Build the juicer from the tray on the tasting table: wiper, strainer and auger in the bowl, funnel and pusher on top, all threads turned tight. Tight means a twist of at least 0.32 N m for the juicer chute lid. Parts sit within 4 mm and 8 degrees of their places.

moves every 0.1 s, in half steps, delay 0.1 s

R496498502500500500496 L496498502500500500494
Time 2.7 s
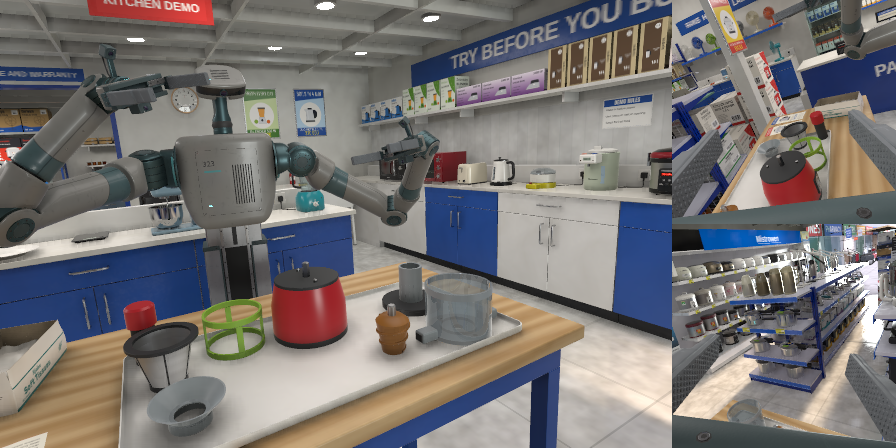C511 R425464442588507452453531418128e319522444 L519504517428507431433520571128e546561618

R499512502500500503500 L503506490503498500500
R501534498502500511485 L514518471507494498480
R506568495505498521500 L532536444515490496500
R510598490506498529485 L547552420522486494480
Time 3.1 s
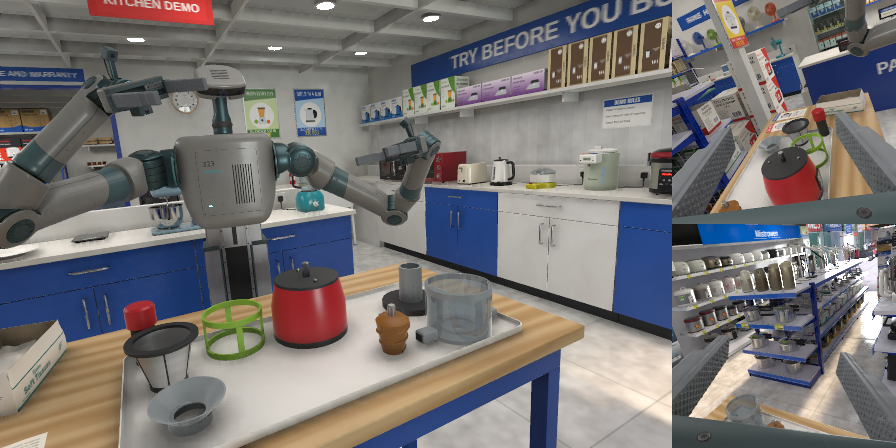C511 R425467442587511452452530418109e319523444 L520506514430509430432519571102e547560618

R513620490508496536500 L557564403526482492500
R513632490507496540485 L561570394526478492480
R513636490509496542500 L564570393527476490500e546416482
R512636491509494542485 L565572392528476493480e548402478
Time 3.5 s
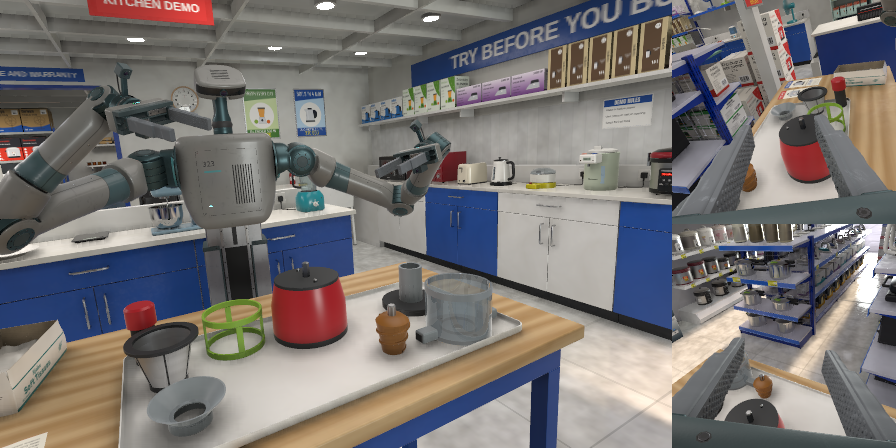C511 R428485440585528455448524418079e317526445 L529516499436520426427512567062e553551616

R512628491509494539500 L562566399526476492500
R509614494507494535500 L555560409522478494500
R508604493507494530500 L549554420520480493500
R506592495507494528500 L546548427518480493500
